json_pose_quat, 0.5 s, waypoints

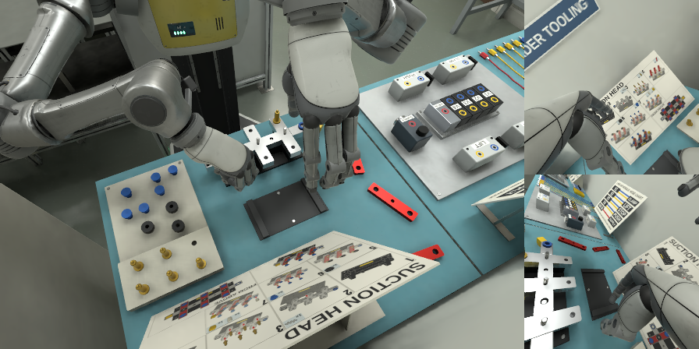R 598 2 115, -1 2 -100, 57 82 1, 19, tips 15 27 134, 16 76 135, 7 47 80, -11 44 71. L 694 92 326, 0 0 -100, -100 0 0, 104, tips 9 10 133, 25 -112 135, 7 -113 135, -11 -113 131. Base. Camera 911 -21 642, -50 13 -86, 25 97 0
{"right": {"position": [0.598, 0.002, 0.115], "rotation": [0.009, -0.297, -0.955, -0.005], "gripper": 0.019, "thumb": [0.015, 0.027, 0.134], "index": [0.016, 0.076, 0.135], "middle": [0.007, 0.047, 0.080], "ring": [-0.011, 0.044, 0.071]}, "left": {"position": [0.694, 0.092, 0.326], "rotation": [0.000, 0.707, -0.707, -0.001], "gripper": 0.104, "thumb": [0.009, 0.010, 0.133], "index": [0.025, -0.112, 0.135], "middle": [0.007, -0.113, 0.135], "ring": [-0.011, -0.113, 0.131]}, "base": [0.000, 0.000, 0.000]}

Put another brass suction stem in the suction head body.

{"right": {"position": [0.733, -0.109, 0.087], "rotation": [-0.001, -0.299, -0.954, -0.001], "gripper": 0.018, "thumb": [0.014, 0.027, 0.134], "index": [0.016, 0.075, 0.135], "middle": [0.006, 0.048, 0.080], "ring": [-0.011, 0.043, 0.071]}}
